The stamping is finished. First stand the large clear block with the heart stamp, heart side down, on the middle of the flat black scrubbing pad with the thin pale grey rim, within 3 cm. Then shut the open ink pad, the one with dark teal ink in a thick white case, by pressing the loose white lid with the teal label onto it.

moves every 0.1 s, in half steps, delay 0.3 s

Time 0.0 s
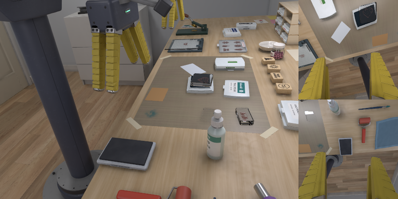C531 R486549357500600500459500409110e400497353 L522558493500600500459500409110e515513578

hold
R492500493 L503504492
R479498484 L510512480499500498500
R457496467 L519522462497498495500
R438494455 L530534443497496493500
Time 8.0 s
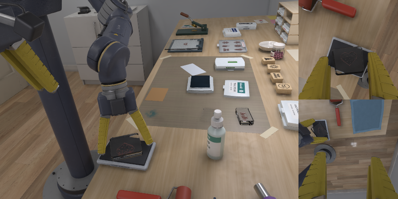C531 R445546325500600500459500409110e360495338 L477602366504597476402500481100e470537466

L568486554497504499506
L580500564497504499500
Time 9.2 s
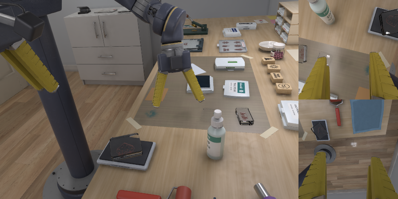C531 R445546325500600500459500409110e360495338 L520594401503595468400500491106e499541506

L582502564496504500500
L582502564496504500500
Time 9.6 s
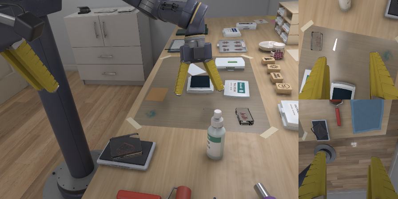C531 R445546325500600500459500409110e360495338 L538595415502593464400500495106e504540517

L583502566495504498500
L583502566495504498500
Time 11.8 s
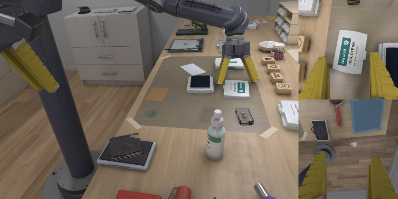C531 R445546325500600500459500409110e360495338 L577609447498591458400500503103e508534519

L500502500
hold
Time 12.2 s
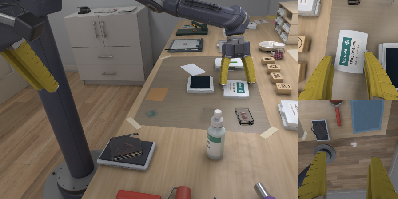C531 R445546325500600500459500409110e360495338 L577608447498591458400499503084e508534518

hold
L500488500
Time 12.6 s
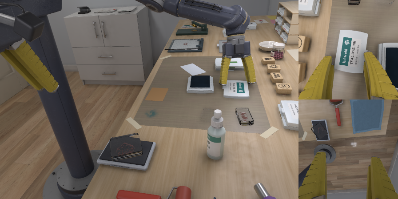C531 R445546325500600500459500409110e360495338 L577608447498591458400499503084e508534518

L486440507500498500500e514498562
L462454518499498503500e511506582
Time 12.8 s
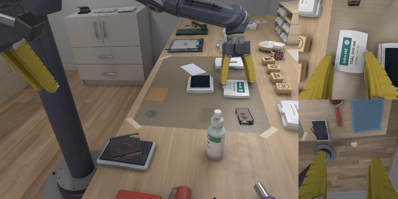C531 R445546325500600500459500409110e360495338 L577605447499591458400500503084e509534521

L439474530499496503500
L419492539499496503500
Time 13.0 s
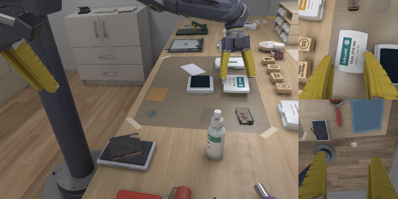C531 R445546325500600500459500409110e360495338 L575599448500591458400501502084e510535528

L410496544499496503500
L411502541500496504500
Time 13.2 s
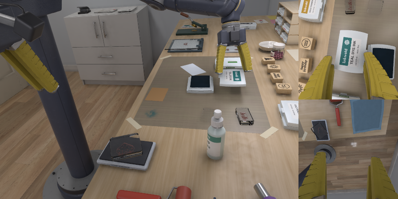C531 R445546325500600500459500409110e360495338 L569596451501591458400501500084e510537539

L422504536
L444508527499498503500
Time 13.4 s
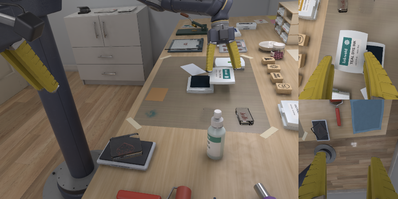C531 R445546325500600500459500409110e360495338 L559595455502591458400501498084e508540551

L468510518
L484506508
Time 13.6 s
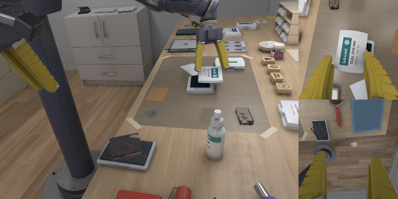C531 R445546325500600500459500409110e360495338 L550596459501591458400500497084e507541559

hold
L500500500
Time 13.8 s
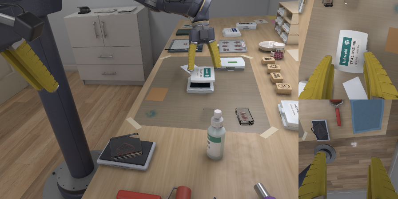C531 R445546325500600500459500409110e360495338 L546597461501591458400499496084e505542563

hold
L500502500
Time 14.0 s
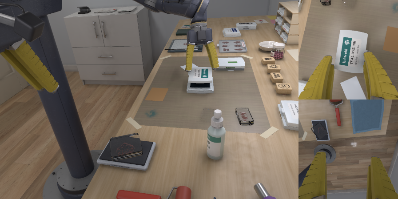C531 R445546325500600500459500409110e360495338 L546597461501591458400499496084e505542563

L500514500
L500526500
L500528500
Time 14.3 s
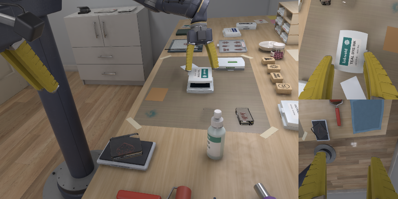C531 R445546325500600500459500409110e360495338 L546597461501591458400499496084e505542563

L501522502
L500518500500498500500
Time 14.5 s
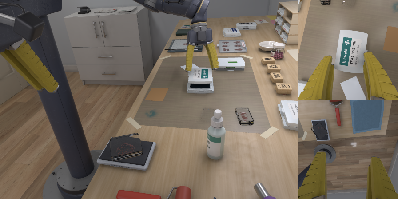C531 R445546325500600500459500409110e360495338 L546599461501591458400499496084e505543562

L500516500
L500514500
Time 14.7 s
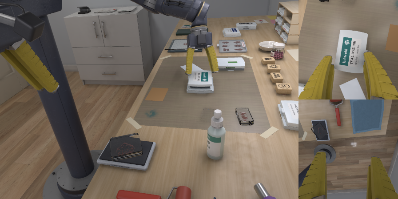C531 R445546325500600500459500409110e360495338 L546602461501591458400499496084e504545562

L500514500
L500520500
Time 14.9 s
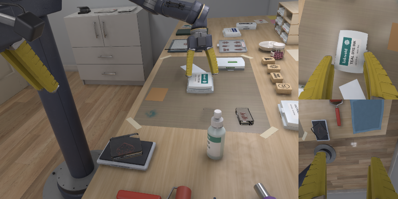C531 R445546325500600500459500409110e360495338 L546604462501591458400499495084e503545562

L500522500500500500500
L500524500
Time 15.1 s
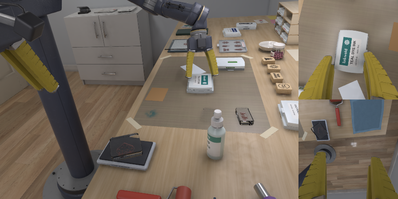C531 R445546325500600500459500409110e360495338 L546604462501591458400499495084e503546562

hold
hold
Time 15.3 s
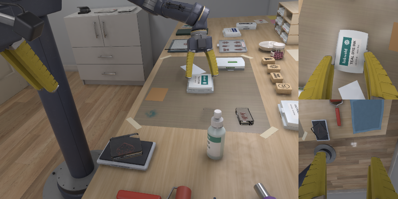C531 R445546325500600500459500409110e360495338 L546605461500591458400498496084e503546561

L500510500
L501502502501500497515
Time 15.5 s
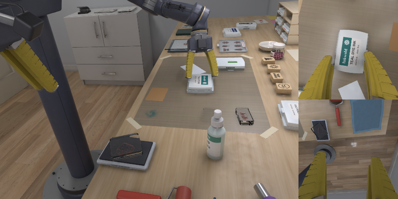C531 R445546325500600500459500409110e360495338 L546605461500590457400498496084e503546561

L500500500
hold
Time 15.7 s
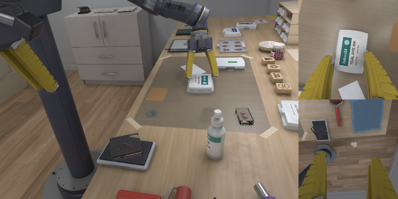C531 R445546325500600500459500409110e360495338 L546605461500591458400498496084e503545561

hold
hold
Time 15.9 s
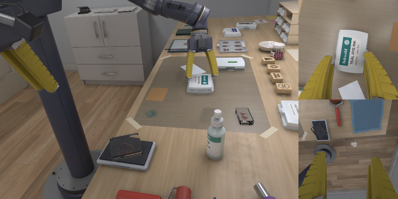C531 R445546325500600500459500409110e360495338 L546604461500591458400498496084e504545561

hold
L500496500
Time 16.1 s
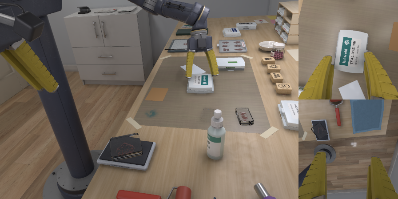C531 R445546325500600500459500409110e360495338 L546605461500591458400499496094e503545561

L500484500
L499474494
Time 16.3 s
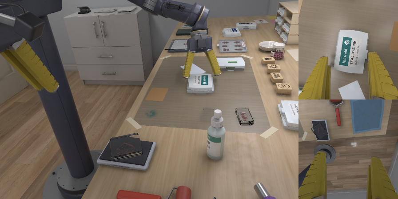C531 R445546325500600500459500409110e360495338 L546605461501591458400499496101e503546562

L494478474
L487488455
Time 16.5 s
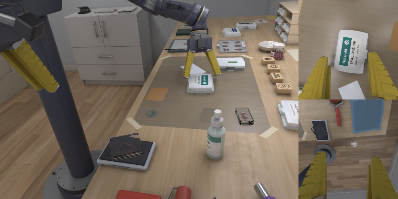C531 R445546325500600500459500409110e360495338 L546604461501591458400499496101e504545562

L486498453
L491498464
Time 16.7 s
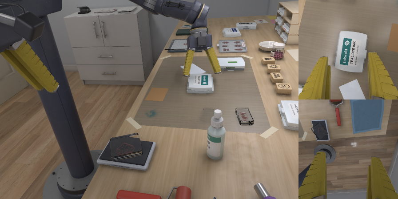C531 R445546325500600500459500409110e360495338 L546601460501591458400499496101e505544560

L498500481
hold
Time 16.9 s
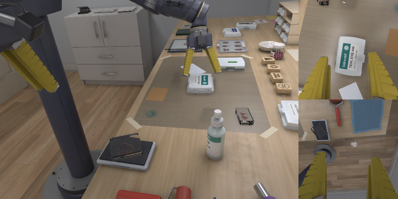C531 R445546325500600500459500409110e360495338 L544600455501591458400499496101e505545556

hold
L498500501500500500460
